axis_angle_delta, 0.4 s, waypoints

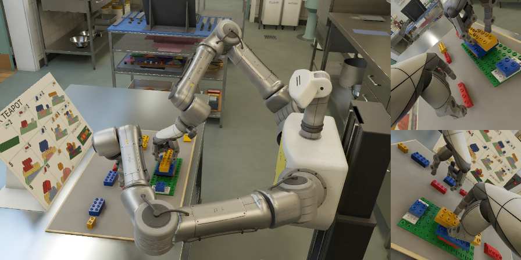R 527 -27 931, 0 0 -100, 100 7 0, 16, tips 15 27 134, 16 70 136, 7 48 67, -11 46 60. L 642 57 904, 0 0 -100, -4 100 0, 45, tips 12 -9 134, 16 -92 135, 7 -47 80, -11 -43 71. Base. Camera 241 1046 1702, 14 -85 -50, -98 -18 3

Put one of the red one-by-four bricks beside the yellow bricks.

right position: 0.0 -0.2 0.0; gripper: 0.0; thumb: 0.5 1.3 -0.3; index: 0.2 -1.4 -0.4; middle: 0.0 0.0 0.0; ring: 0.0 -0.1 0.1
left position: 0.0 0.0 -0.8; rotation: -0.98 -0.21 0.04 0.5; gripper: 4.5; thumb: 0.0 0.0 0.0; index: 0.0 0.0 0.0; middle: 0.0 0.0 0.0; ring: 0.0 0.0 0.0
base: 0.0 0.0 0.0
